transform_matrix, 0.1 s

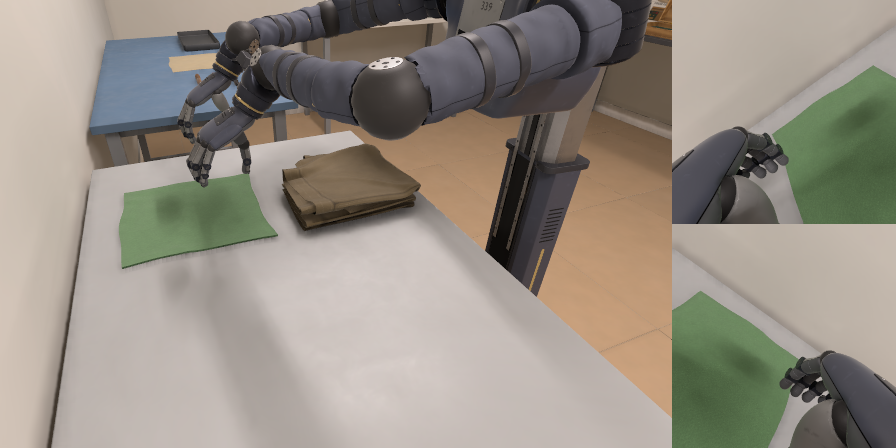R 617 -240 144, -1 7 -100, 99 11 0, 67, tips 15 6 125, 21 88 125, 4 88 125, -12 88 122, -28 88 109. L 599 -41 145, 1 -7 -100, -100 -9 0, 67, tips 15 -6 124, 21 -88 125, 4 -88 126, -12 -89 122, -27 -91 109. Base. Camera 594 751 534, -22 -80 -56, -96 27 0
right matrix: -0.113 0.994 -0.012 0.617 0.991 0.113 0.072 -0.240 0.072 -0.004 -0.997 0.144; gripper: 0.067; thumb: 0.015 0.006 0.125; index: 0.021 0.088 0.125; middle: 0.004 0.088 0.125; ring: -0.012 0.088 0.122; little: -0.028 0.088 0.109
left matrix: 0.093 -0.996 0.006 0.599 -0.993 -0.093 -0.073 -0.041 0.073 0.001 -0.997 0.145; gripper: 0.067; thumb: 0.015 -0.006 0.124; index: 0.021 -0.088 0.125; middle: 0.004 -0.088 0.126; ring: -0.012 -0.089 0.122; little: -0.027 -0.091 0.109
base: 0.000 0.000 0.000

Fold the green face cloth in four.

right matrix: -0.100 0.995 0.000 0.647 0.993 0.099 0.069 -0.238 0.069 0.006 -0.998 0.123; ring: -0.012 0.089 0.122
left matrix: 0.091 -0.996 0.020 0.628 -0.993 -0.092 -0.071 -0.037 0.072 -0.013 -0.997 0.124; gripper: 0.068; thumb: 0.015 -0.006 0.125; little: -0.027 -0.091 0.108
